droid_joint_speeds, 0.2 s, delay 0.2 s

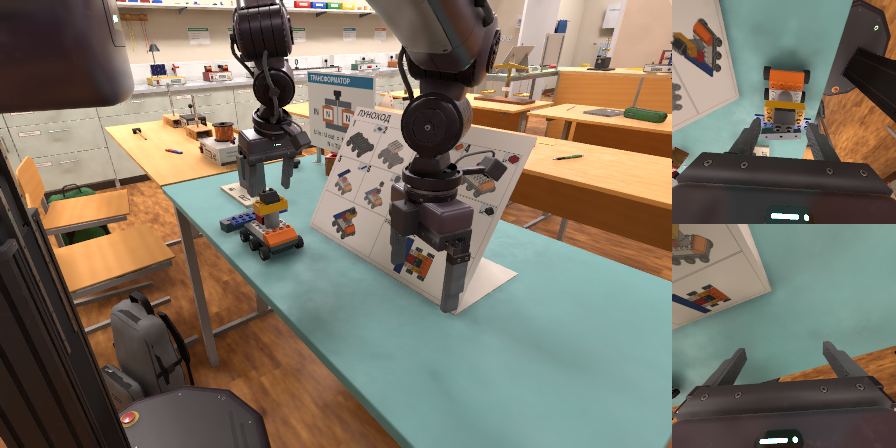R joints 85 58 -106 98 -70 -5 129, 458 -305 111, 0 0 -100, 0 -100 0, 110. L joints 109 -2 -127 109 -64 15 -62, 336 54 143, -7 29 -96, -97 -23 0, 65. Torso joints 775. Base. Camera 190 -657 402, 34 83 -44, 92 -39 -2

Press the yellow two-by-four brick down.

[0.00, 0.00, 0.00, 0.00, 0.00, 0.00, 0.00, 0.00, 0.32, 1.14, -0.17, 1.02, 0.31, -0.58, -0.19, 0.27, 0.000, 0.000, 0.000, 0.00]
